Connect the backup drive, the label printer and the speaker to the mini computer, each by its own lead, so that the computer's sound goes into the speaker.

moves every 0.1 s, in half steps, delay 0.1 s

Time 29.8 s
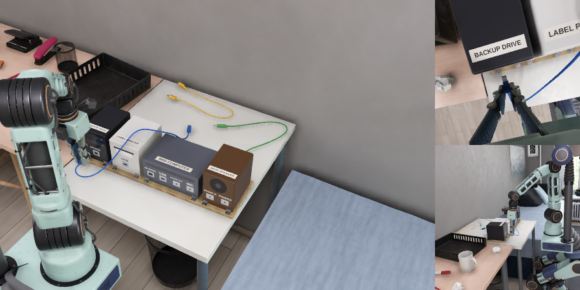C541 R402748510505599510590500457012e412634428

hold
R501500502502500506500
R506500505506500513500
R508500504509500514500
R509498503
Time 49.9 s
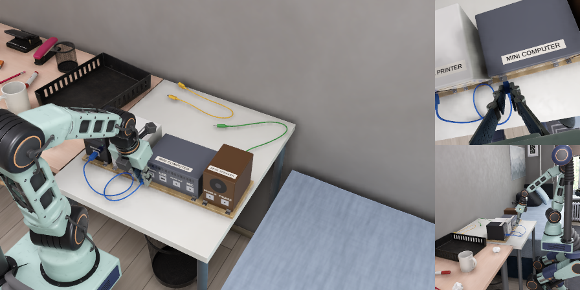C541 R451749492512596526591500458012e411637404

R503506503
R503506503
R500500500
hold
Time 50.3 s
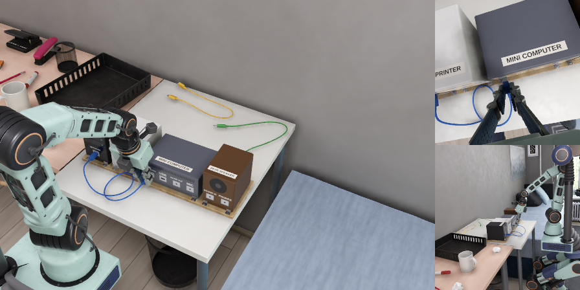C541 R452749493512596527591500458012e411637405

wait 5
R501500502
R504500505
R505500509498500501500
R506500513
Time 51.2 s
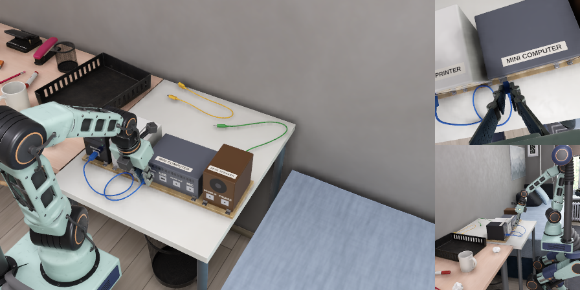C541 R452749493512596526591500458012e412637407

R507500515
R507502515
R509502516
R510502518
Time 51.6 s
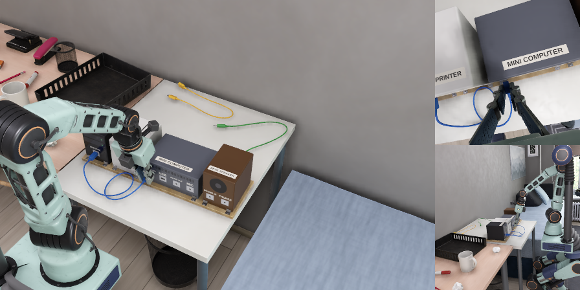C541 R453749494512596524591500458012e412636409

hold
hold
hold
R501500504
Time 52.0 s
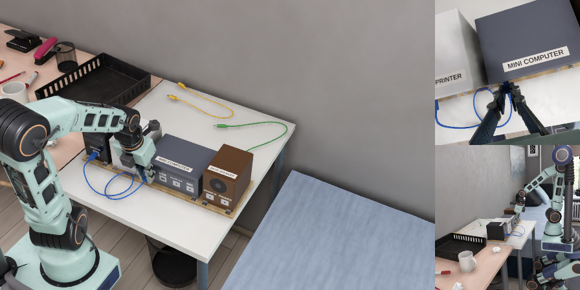C541 R453749495512596525591500458012e412636410

R497500497
R496500495
hold
hold
